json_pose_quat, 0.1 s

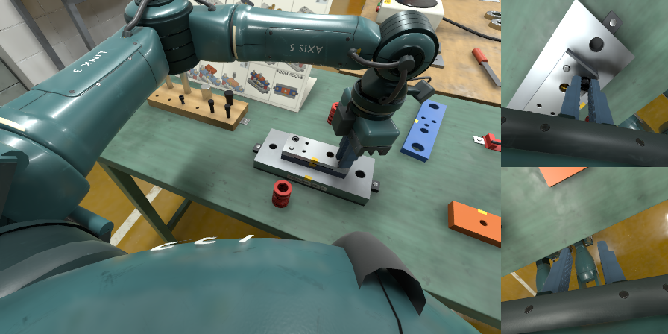R 309 -266 146, 0 0 -100, -23 -97 0, 36. L 428 -19 74, 2 0 -100, -89 -45 -2, 12. Base. Head 24 52. Camera 98 31 407, 56 25 -79, 41 -91 0
{"right": {"position": [0.309, -0.266, 0.146], "rotation": [0.001, 0.993, -0.118, 0.002], "gripper": 0.036}, "left": {"position": [0.428, -0.019, 0.074], "rotation": [0.005, -0.850, 0.526, -0.007], "gripper": 0.012}, "base": [0.000, 0.000, 0.000], "head": [0.420, 0.909]}

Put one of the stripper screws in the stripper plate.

{"right": {"rotation": [0.000, 0.993, -0.118, 0.001]}, "left": {"gripper": 0.023}}
